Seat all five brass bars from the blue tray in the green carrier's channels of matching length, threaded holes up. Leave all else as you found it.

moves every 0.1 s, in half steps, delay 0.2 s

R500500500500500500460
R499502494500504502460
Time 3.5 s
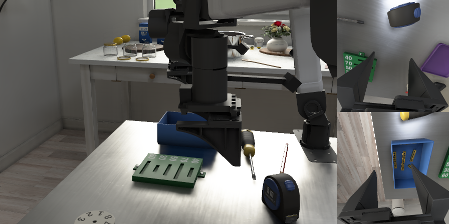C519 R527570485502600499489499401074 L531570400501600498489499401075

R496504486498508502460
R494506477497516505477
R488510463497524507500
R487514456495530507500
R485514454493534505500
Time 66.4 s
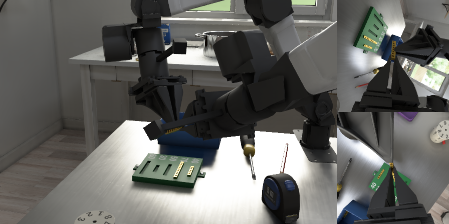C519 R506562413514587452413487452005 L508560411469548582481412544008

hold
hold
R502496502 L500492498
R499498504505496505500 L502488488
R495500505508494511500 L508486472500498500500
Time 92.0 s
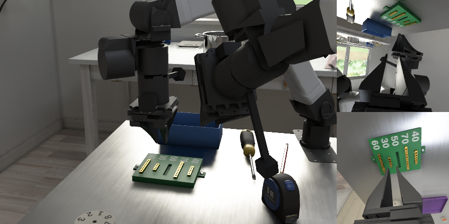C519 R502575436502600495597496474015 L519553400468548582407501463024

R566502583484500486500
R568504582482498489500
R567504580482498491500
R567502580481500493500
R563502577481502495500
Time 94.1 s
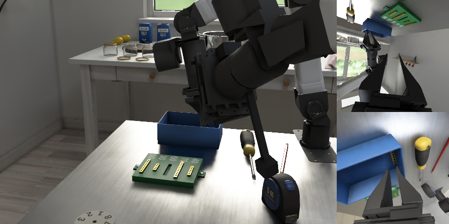C519 R530586470518593468594474476015 L519553400468548582407501463024

R509534494
R506526497
R502524500
R497522507501500504500
R488518516504500510500
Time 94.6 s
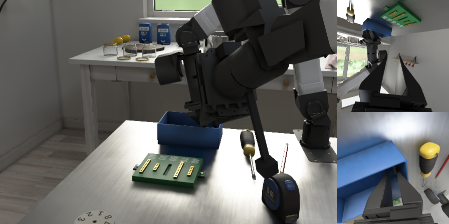C519 R531592470517593468593474475016 L519553400468548582407501463024

R479516524504500515500
R472514529507500521500
R463514534508498525500
R457514535510498527500
R455514535510498527500
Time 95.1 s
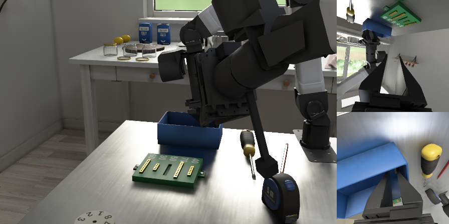C519 R529591472509595469595482474016 L519553400468548582407501463024

R458512531512496524500
R461508524
R468502517
R476494512510496513500
R481486509514496512504
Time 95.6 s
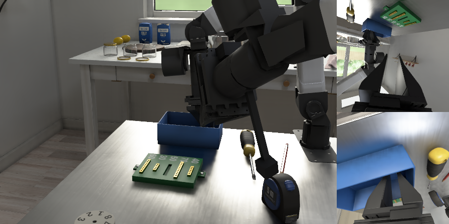C519 R528591474504595470596488474015 L519553400468548582407501463024

R492486503519496507500
R502490500523496504500
R504496499521498503500
R502498502514500502500
hold
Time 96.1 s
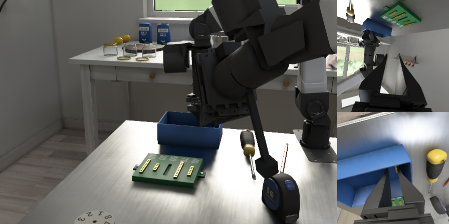C519 R528589474502599485597494475019 L519553400468548582407501463024

R500500500
hold
hold
R502502500499500494496
R506506497496500488500
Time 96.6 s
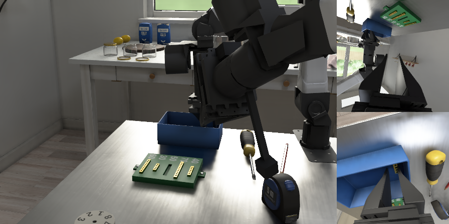C519 R529589474502599486597494475019 L519553400468548582407501463024

R505514495496500486500
R505520495496500490500
R504520497497500494500
R504516499
hold
